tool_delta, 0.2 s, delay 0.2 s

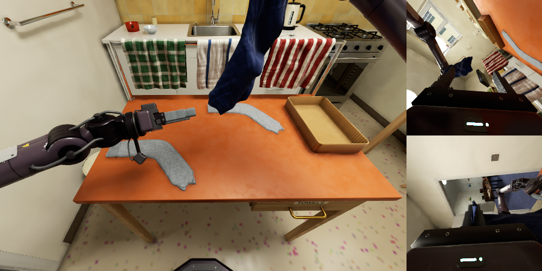R 87 -59 400, -95 0 -31, 0 100 0, 4. L -42 274 342, 95 1 31, -23 69 69, 90. Base. Head 0 46. Camera 1355, 0 72 69, 100 0 0

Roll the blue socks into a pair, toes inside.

R500491494500500500496 L506505495500500466503 B500500500
